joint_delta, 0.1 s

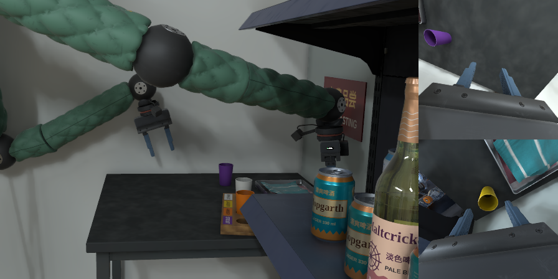R joints 66 16 -75 43 -118 75 -124, 1046 -189 898, 11 -6 -99, 48 88 0, 73. L joints 6 11 -9 117 11 -102 99, 669 225 916, 30 -4 -95, -95 9 -30, 53. Torso joints 876. Base. Camera 415 -1288 1228, 26 95 -18, 97 -26 3

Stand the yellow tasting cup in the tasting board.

R499498500495500498498500 B500500500
